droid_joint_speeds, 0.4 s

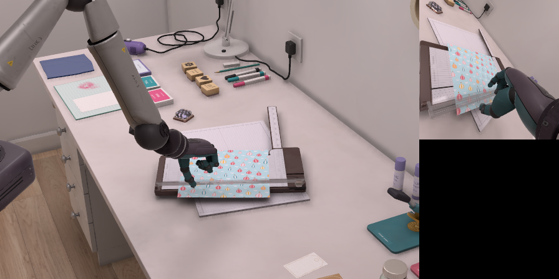R joints 44 51 -14 111 -48 -39 25, 417 -370 73, 14 -12 -98, 92 -35 18, 29, tips 15 16 124, 15 77 125, 6 43 74, -10 40 66, -22 39 60. Torso joints 687. Camera -912 -965 995, 80 34 -49, 37 -93 -4

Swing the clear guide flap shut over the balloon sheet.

[-0.06, -0.11, 0.44, -0.29, -0.48, 1.27, 0.37, 0.70, 0.000, 0.000, 0.000, 0.000, 0.000, 0.000, 0.000, 0.000, 0.000, 0.000, 0.000, 0.000, 0.000, 0.000, 0.000, 0.000]
